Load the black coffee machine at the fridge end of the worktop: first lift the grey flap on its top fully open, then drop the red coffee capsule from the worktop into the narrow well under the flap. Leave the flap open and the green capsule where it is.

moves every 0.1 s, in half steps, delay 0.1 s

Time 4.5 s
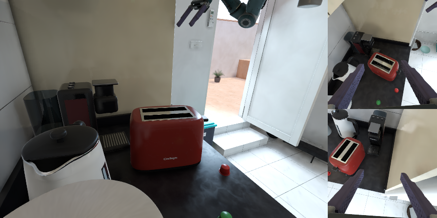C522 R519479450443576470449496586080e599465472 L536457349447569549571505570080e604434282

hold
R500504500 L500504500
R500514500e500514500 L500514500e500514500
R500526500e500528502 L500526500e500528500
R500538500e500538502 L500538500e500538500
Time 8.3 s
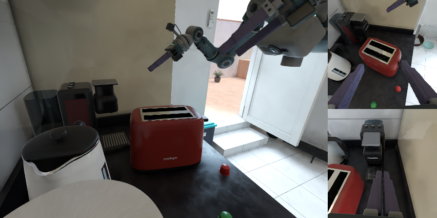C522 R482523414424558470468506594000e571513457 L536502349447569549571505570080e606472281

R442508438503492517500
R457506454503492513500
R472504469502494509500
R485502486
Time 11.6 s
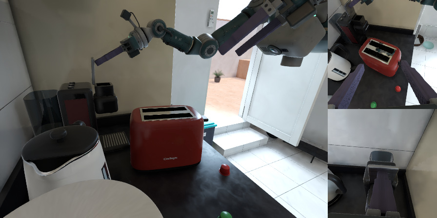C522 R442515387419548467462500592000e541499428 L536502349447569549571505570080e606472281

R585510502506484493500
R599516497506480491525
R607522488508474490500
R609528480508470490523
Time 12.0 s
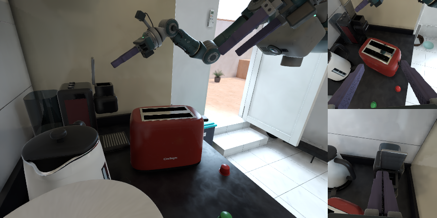C522 R458517387425553460453499588006e548506437 L536502349447569549571505570080e606472281

R607534476510468492500
R604538471510466494509
R605540469510464492500
R607538470510464492504
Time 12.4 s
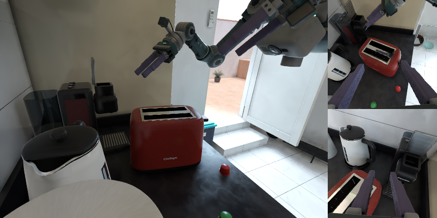C522 R481523382438560449434496575033e556511446 L536502349447569549571505570080e606472281

R606538472510464492500
R604538471510464492504e529508518
R604538471510464494500
R604538471510464494503
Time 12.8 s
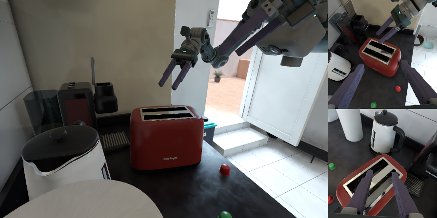C522 R503531376456567440417495556041e563512452 L536502349447569549571505570080e606472281

R604538473510464492500
R604538473510466492504
R604542473510468494500
R598548472508472493503
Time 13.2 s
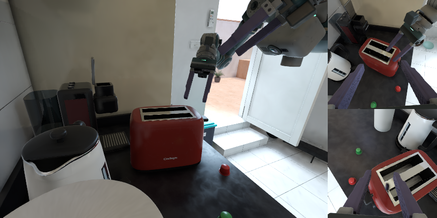C522 R526540370475573436405496532048e568513454 L536502349447569549571505570080e606472281

R588558472505478495500
R578570472503484495500
R561582472501494496500
R545588473497502497500
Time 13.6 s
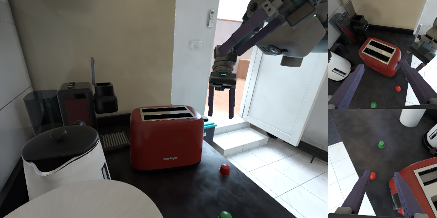C522 R545552364488576436401498516051e574517452 L536502349447569549571505570080e606472281

R528590475494512499500
R511586478494516501500
R504568482496516501500
R498544491498512502500
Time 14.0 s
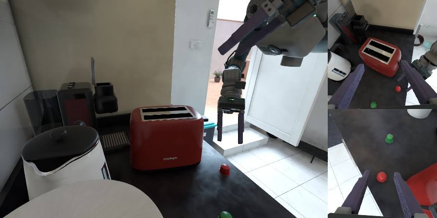C522 R552571358485574435402500522051e585521447 L536502349447570549571505570080e606472281

R497522497
hold
hold
hold
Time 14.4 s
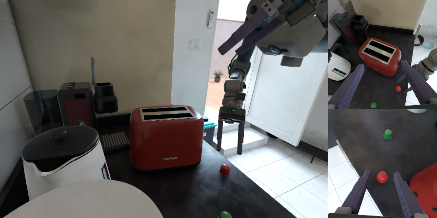C522 R552577356481573435404500527051e588522444 L536502349447569549571505570080e606472281

R497518495
R494538489500502500497
R491544484
R493544486
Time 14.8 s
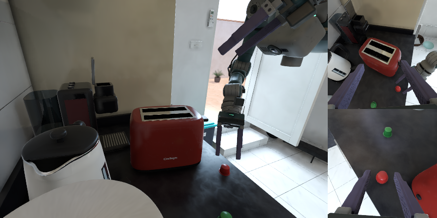C522 R551583355481573435404500528050e587523442 L536502349447569549571505570080e606472281

R494538489
R496530491
R497516493
hold
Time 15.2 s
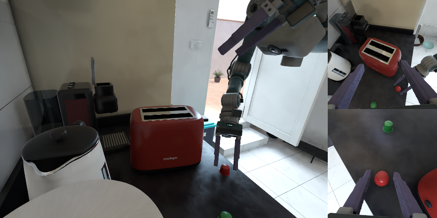C522 R550590352481573435404500528048e585524437 L536502349447569549571505570080e606472281

R500500502500500500497
hold
hold
R500500500500500500484
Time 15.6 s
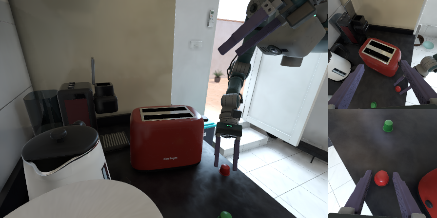C522 R549590352481573435404500528045e585524437 L536502349447569549571505570080e606472281

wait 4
R500500500500500500496
hold
hold
R502474509502498498500
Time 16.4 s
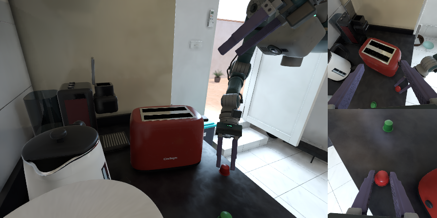C522 R549590352481573435404500528032e585524437 L536502349447569549571505570080e606472281

R504446519504496499500
R506424530506494499500 L500500500
R505410534507494497500
R498402536507496497500
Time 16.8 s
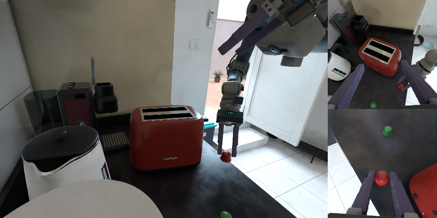C522 R550578357483576437403499525032e586522443 L536502349447569549571505570080e606472281

R490402537507498497500
R476408538507504497500
R457410538504510499500
R439418536502516500500
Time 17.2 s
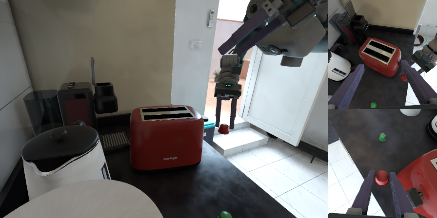C522 R547557366484579441403500526032e581519450 L536502349447569549571505570080e606472281

R427430535502522500500
R413442532500528502500
R403450530498532502500
R400458530497534503500
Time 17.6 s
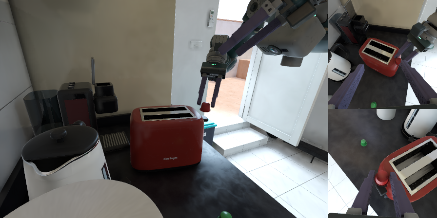C522 R530543373473579445409499543032e573517451 L536502349447569549571505570080e606472281

R398462529497536503500
R398464529497538503500
R396462529497538503500
R398462529497536505500
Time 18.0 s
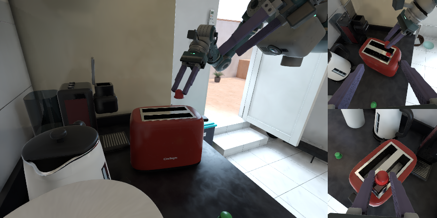C522 R508534379458577452424499565032e564515448 L536502349447569549571505570080e606472281

R398464529495536505500
R398464529495536505500
R398466529497534503500
R396470527499534504500
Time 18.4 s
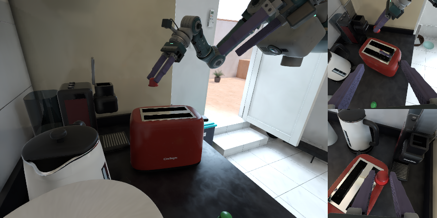C522 R486526386445575463444500583032e555511442 L536502349447569549571505570080e606472281

R397476523499532504500e451460471
R400484519499528504500e450448485
R404492518499524504500e451442489
R428498513500516502500e463454490
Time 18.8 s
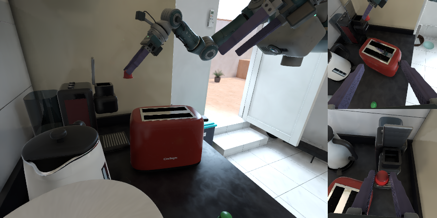C522 R464522391437574475463500593032e544502436 L536502349447569549571505570080e606472281

R451500508500510502500e477468491
R477502503e489484496
hold
R500502500
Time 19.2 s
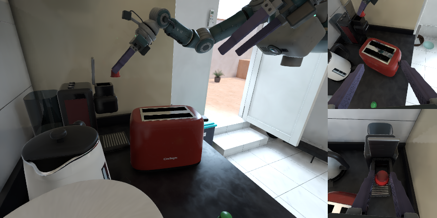C522 R455522392435573479470500595032e538494434 L536502349447569549571505570080e606472281

hold
R496502499
R481504494
R466506487e483472476
R460512487e482468470
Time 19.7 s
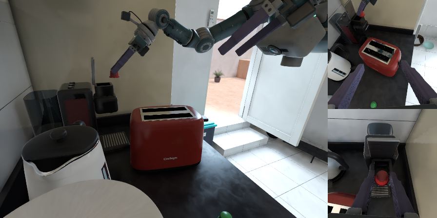C522 R453522392435573479469500595032e537493433 L536502349447569549571505570080e606472281

R463516490e484470468
R475522491e491480476
R487524495e497492487
R496524499
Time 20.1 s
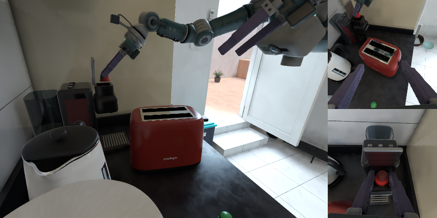C522 R445526389435573479469500595032e534487427 L536502349447569549571505570080e606472281

R500520500
R500514500
hold
hold
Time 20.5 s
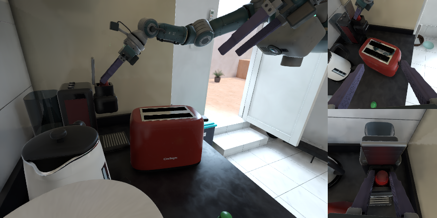C522 R445530389435573479469500595032e534488426 L536502349447569549571505570080e606472281

hold
R500500500500502500514
hold
R500500500500500500500
hold
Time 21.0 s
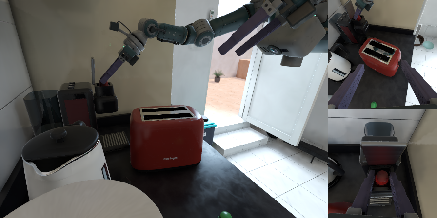C522 R445530389435573479470500595032e534488425 L536502349447569549571505570080e606472281

hold
hold
R502496500500500500503
R513480505
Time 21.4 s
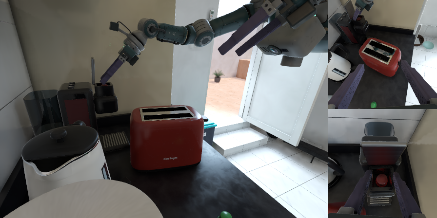C522 R445530389435573479470500595046e534488425 L536502349447569549571505570080e606472281

R527462510500500500507
R550452517
R567450521500500500506
R575456522
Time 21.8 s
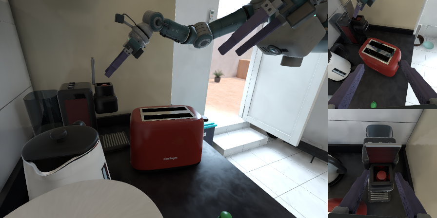C522 R451523391434573479470500595056e536490434 L536502349447569549571505570080e606472281

R571464521
R555474518
R536484512
R517492506
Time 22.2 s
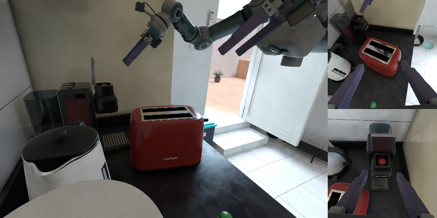C522 R465515395434572479470500595062e540492446 L536502349447569549571505570080e606472281

R506498501500500498503
hold
hold
hold
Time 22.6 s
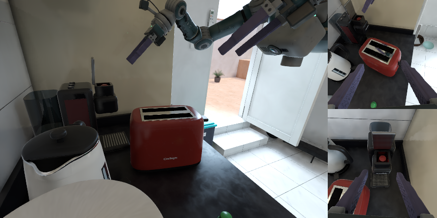C522 R468514396435573480470500595063e540492447 L536502349447569549571505570080e606472281

hold
hold
hold
hold
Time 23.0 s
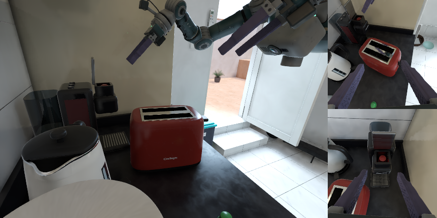C522 R468514396435573480470500595065e540492447 L536502349447569549571505570080e606472281

hold
hold
hold
